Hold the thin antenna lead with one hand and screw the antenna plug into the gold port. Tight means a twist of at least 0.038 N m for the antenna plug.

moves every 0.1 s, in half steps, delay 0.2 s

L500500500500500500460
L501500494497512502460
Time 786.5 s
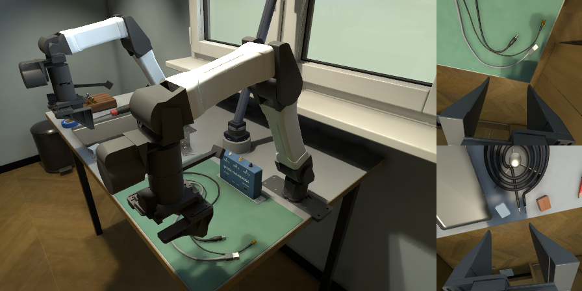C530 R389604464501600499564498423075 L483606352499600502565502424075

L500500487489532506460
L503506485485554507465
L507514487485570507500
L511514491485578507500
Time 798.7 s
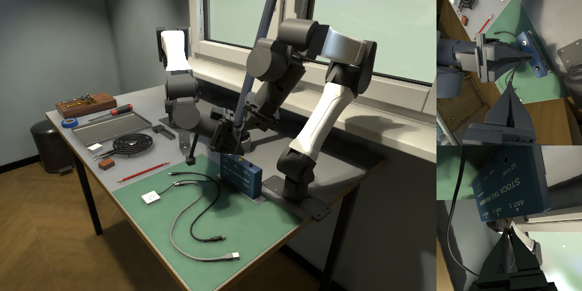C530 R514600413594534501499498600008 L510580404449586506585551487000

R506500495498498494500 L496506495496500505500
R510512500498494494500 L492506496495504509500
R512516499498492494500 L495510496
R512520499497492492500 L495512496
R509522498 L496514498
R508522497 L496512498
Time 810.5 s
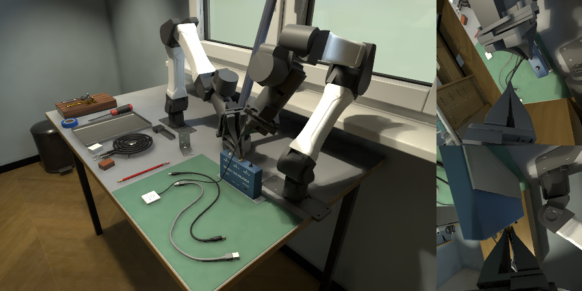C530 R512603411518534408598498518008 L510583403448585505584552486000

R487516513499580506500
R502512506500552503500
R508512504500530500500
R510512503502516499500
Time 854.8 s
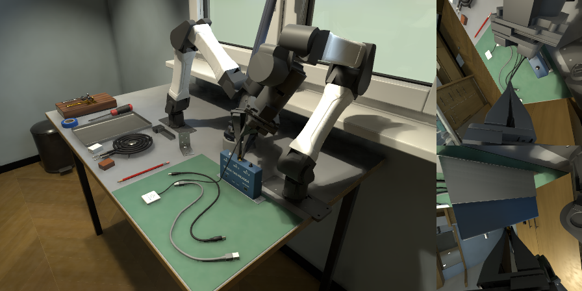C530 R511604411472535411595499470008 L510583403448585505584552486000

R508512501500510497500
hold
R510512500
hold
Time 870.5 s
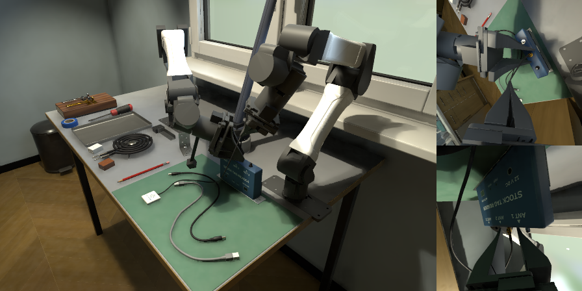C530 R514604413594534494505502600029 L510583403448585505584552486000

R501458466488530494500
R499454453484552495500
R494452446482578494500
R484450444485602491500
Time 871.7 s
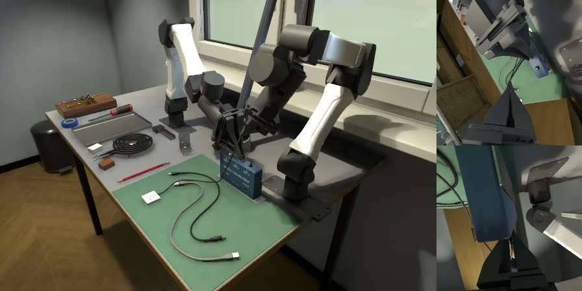C530 R513604411543535417589499546008 L510583403448585505584552486000

R484514499503582500500
R499512498
R503512500
R506512501504520499500
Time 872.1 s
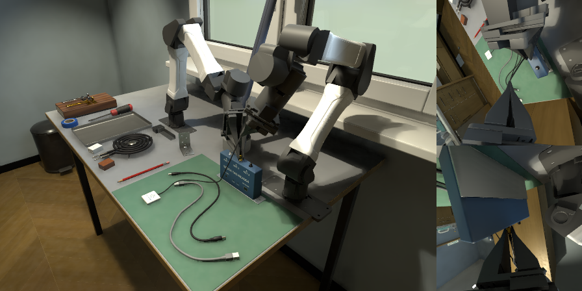C530 R512604411507534406600499507009 L510583403448585505584552486000

R506514501
hold
hold
hold
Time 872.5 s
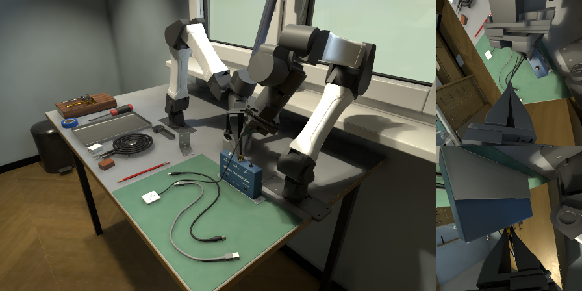C530 R512604411500534406600498499009 L510583403448585505584552486000

hold
R498516504504514502500
R488520507505528504500
R485522509505542504500
R481522512506550505500
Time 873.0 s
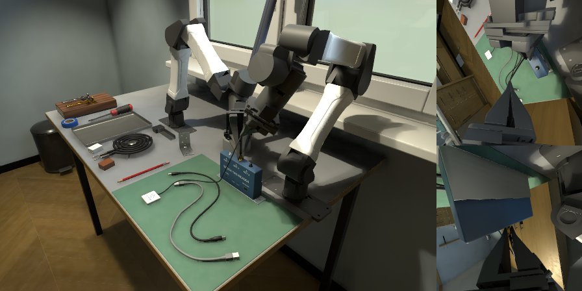C530 R512604411497534406600498496009 L510583403448585505584552486000

R484520512505552506500
R489518511505548506500
R496516508504538505500
R505514504502528503500
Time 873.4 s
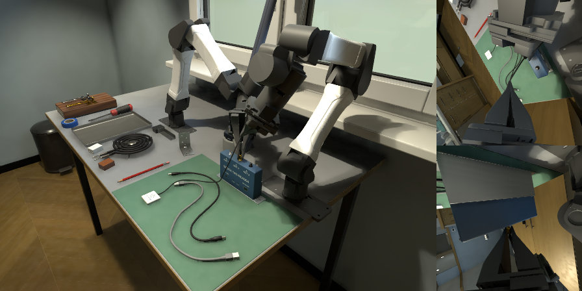C530 R511603411479534408597497477009 L510583403448585505584552486000

R508514504
hold
hold
hold
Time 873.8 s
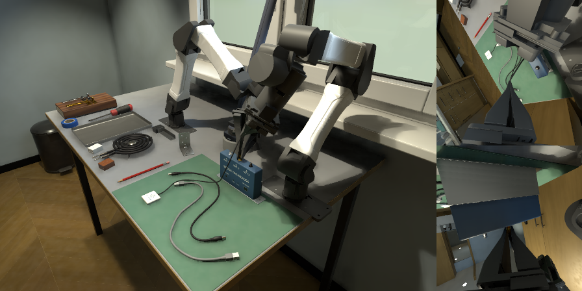C530 R511603411468534411594498466008 L510583403448585505584552486000

R507504499500500500524 L502498499499498498532
R506494501500498500500 L503496498500498497500
R508482517 L507486499502502496500
R510468535498494501500 L510472497503506498500
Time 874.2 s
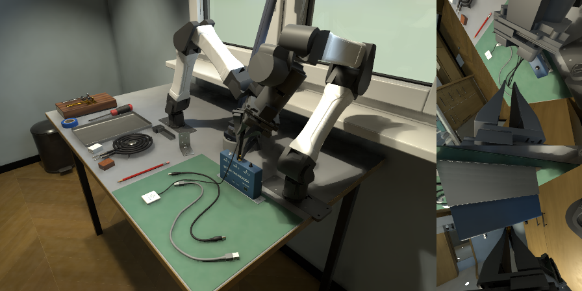C530 R510603411468534412594498465030 L510583403448585505584552486032

R519452551497476500500 L505462481
R520434558495458496500 L496458462501508502500
R500430558495444496500 L480464445496508505500
R484430545494438495500 L470470432493510508500
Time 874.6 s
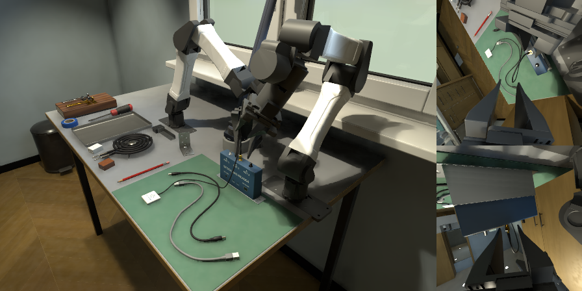C530 R512602416473534410596499471032 L510579400449586504585551488032

R474440538492436496500 L466474430492508509500
R464450535493440501500 L467476432
R461460528493452501500 L471478439493504508500
R468468525 L474482450
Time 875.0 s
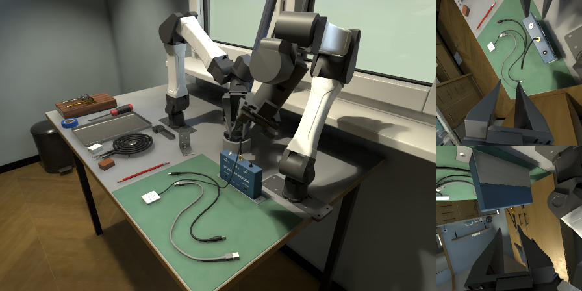C530 R506594424496534406600498495032 L507577390449586504585551487032

R482474516 L480482465
hold
hold
R502494503
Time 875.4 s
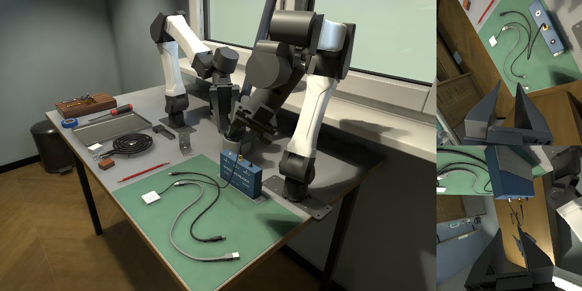C530 R501591426507533406600498507032 L505576385450586504585550487032

hold
hold
hold
hold
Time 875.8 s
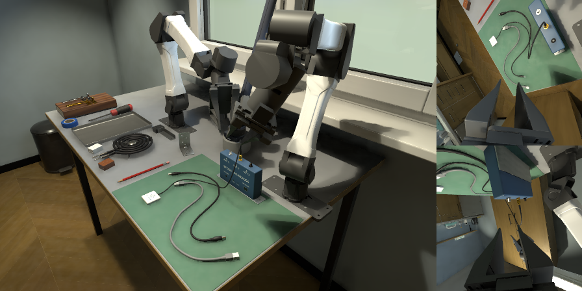C530 R501591427509533406600499509032 L505576385449586504585551486032

hold
hold
hold
hold
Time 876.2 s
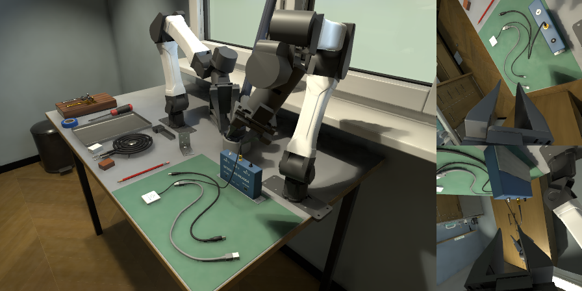C530 R501591427509533406600499509032 L505576385449586504585551486032

hold
hold
hold
hold
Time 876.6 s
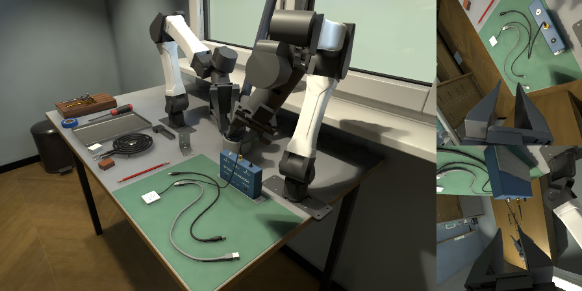C530 R501591427509533406600499509032 L505576385449586504585551486032

done
